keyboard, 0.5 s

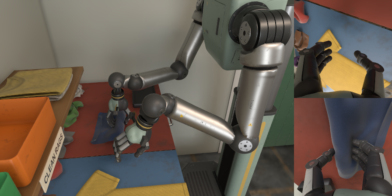R -155 686 847, -4 100 0, -100 -4 -3, 42, tips 0 -29 145, 23 31 146, 0 30 147, -23 29 147. L -86 608 564, -42 91 -2, 85 40 33, 59, tips 0 39 145, 23 -37 147, 0 -37 146, -23 -38 147. Base. Camera 1511, -1 54 84, 100 3 0

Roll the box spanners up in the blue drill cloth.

R> d7 r1 j9 x11 thumb 0 1 -1 index 0 -1 0 middle 0 -2 -1
